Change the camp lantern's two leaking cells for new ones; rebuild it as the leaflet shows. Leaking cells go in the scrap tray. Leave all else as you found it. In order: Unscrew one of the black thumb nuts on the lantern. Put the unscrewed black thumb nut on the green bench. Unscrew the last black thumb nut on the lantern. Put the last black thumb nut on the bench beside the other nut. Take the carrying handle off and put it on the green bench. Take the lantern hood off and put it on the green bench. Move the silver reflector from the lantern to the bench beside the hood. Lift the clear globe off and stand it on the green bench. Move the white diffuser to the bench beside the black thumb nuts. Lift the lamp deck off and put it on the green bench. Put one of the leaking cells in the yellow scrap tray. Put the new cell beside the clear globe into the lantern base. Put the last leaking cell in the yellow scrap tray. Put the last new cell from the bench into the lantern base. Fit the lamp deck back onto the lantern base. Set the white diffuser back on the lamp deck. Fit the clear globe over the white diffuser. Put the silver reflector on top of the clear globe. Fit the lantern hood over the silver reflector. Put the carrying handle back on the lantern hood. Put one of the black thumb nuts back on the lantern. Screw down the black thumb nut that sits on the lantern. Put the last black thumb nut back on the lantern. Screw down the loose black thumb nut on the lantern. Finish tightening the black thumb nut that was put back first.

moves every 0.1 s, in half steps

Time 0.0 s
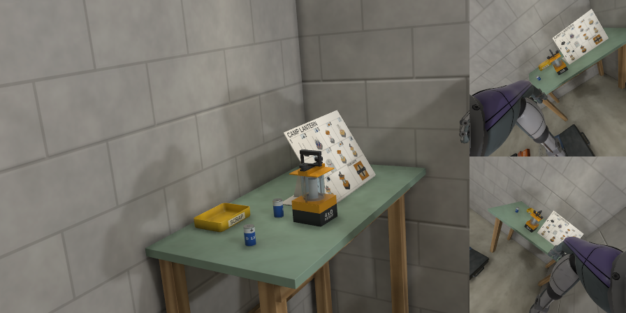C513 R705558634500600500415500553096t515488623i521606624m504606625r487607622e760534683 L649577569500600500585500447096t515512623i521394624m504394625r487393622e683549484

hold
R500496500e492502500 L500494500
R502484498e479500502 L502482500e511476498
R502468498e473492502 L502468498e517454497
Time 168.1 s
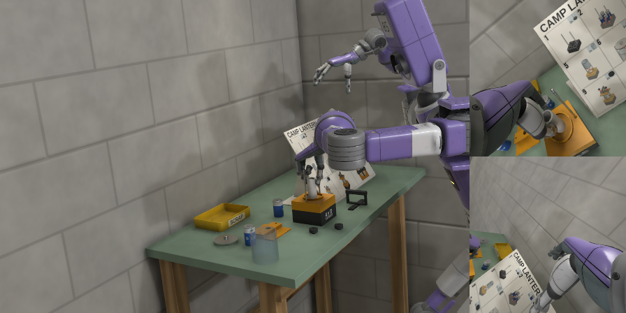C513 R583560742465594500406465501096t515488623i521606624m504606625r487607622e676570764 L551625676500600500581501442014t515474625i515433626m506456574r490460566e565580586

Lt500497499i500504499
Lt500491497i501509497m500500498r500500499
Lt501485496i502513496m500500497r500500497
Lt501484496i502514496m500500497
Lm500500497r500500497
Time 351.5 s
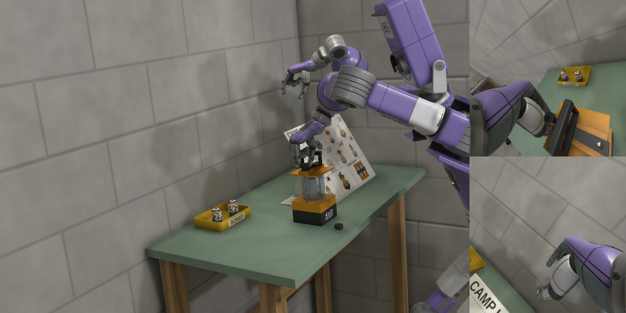C513 R547562746468594512412466532028t516517624i515577626m506544574r490540566e625576770 L545608667499600500598501519011t515472625i515435626m506456574r490460566e573544597

L500502500498586498500t501490496i502509496m500500497r500500497
L500502500500598498500t500487496i502512496e497530409
L500500500502604500500i501511497m500500497r500500497
L500500500502602500500t499487496i501512497m500500497r500500497
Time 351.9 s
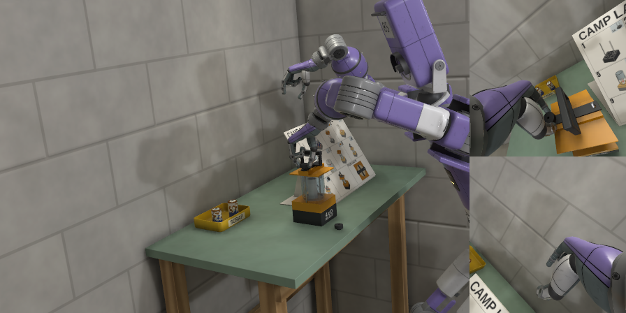C513 R547562746468594512412466532028t516517624i515577626m506544574r490540566e626576770 L545608667500600499588500452010t516471624i516435625m506456571r490460563e573549580

L500500500500598498500m500500497r500500497e497546444
L500500500500590498500m500500497r500500497
L500498500502582500500
L498498500502570498500t500490497i502510497m500500498r500500498
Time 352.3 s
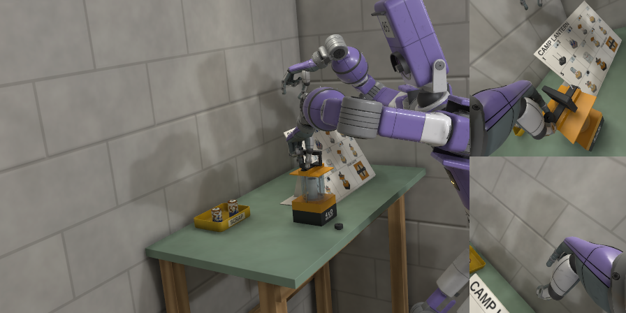C513 R547562746468594512412466532028t516517624i515577626m506544574r490540566e626576770 L545608667500600499544499410010t515470624i515435625m507456567r490460559e571560572

L498500500502546498500t500496499i501504499m500500501r500500501
L500500502502516500500t500501500i500499500
L500498500500480500500
L500500500498448500500t500501500i500498500e513454499
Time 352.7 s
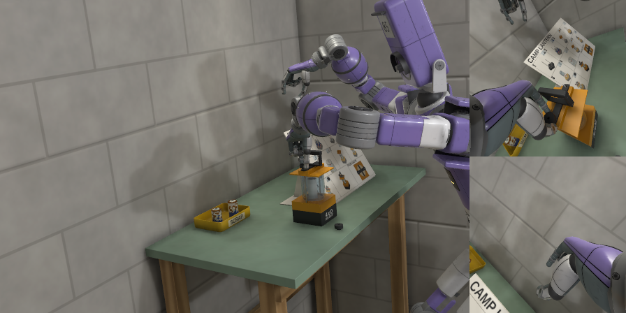C513 R547562746468594512412466532028t516517624i515577626m506544574r490540566e626576770 L545608667500600500525500403012t516472624i515434625m507456568r490460560e571563572

L500500500500426500500t500502500i500497500
L502500500500416500500t500503500i500497500
L502500502500408500500t500502500
L500500502500400500500t500502500m500500502r500500502e506446560
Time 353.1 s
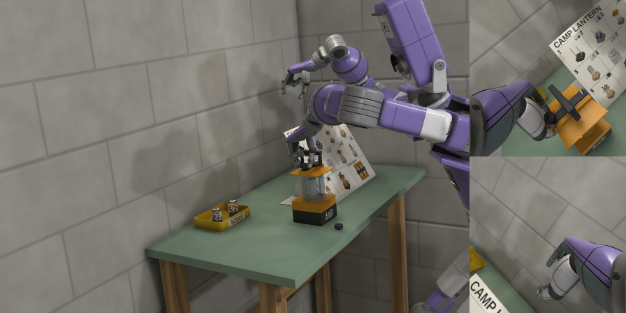C513 R547562746468594512412466532028t516517624i515577626m506544574r490540566e626576770 L545608667500600499576499435016t516475624i515431625m507456568r490460560e573551576

L498498500502398500500m500500504r500500504
L500500500500396502500t500502500i500499500m500500504r500500504e504460587
L500500500498404502500r500500503
L500500500498418502500t499500500m500500503r500500503e494504576
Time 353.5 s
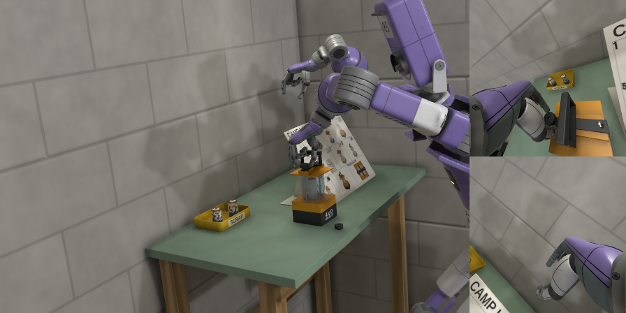C513 R547562746468594512412466532028t516517624i515577626m506544574r490540566e626576770 L545608667500600500600500503018t516476624i515429625m507456572r490460564e574543593

L500500500500446500500t500494500i500505500r500500502
L502502498500474500500t499489500i500511500
L502500500498510500500t500490500i501511500
L500500500498544500500t500500499i500499500
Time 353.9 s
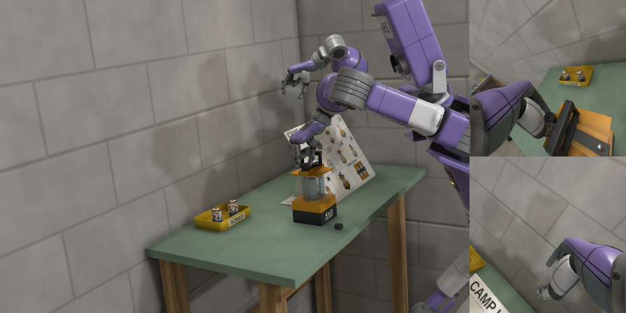C513 R547562746468594512412466532028t516517624i515577626m506544574r490540566e625576770 L545608667499600500597501524011t515472625i515435626m507456574r490460566e573545598

L500502500500572498500t500495498i501504498m500500498r500500498
L500502500500590498500t501490496i502510496m500500497r500500497e497522418
L500500500500600500500t500488497i502512496m500500497r500500497
L500500500500604500500t500487496i501513496m500500497r500500497
